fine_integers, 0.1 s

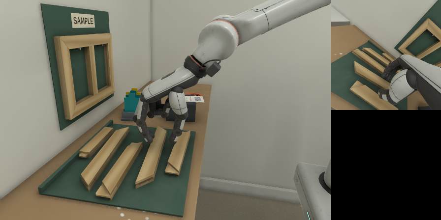R 579 118 864, 0 0 -100, 99 15 0, 41, tips 21 35 177, 33 97 178, 9 98 177, -14 57 94, -30 56 85. Base. Camera 399 649 1148, 29 -89 -35, -95 -31 2
57942,11761,86450,-20451,-23829,-28,4087,2110,3539,17681,3331,9725,17834,861,9787,17750,-1384,5717,9372,-2992,5551,8458,0,0,0

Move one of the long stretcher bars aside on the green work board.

57872,11704,86078,-20268,-23825,184,4109,2155,3470,17725,3327,9720,17836,859,9809,17758,-1389,5694,9443,-2955,5555,8467,3,-1,0
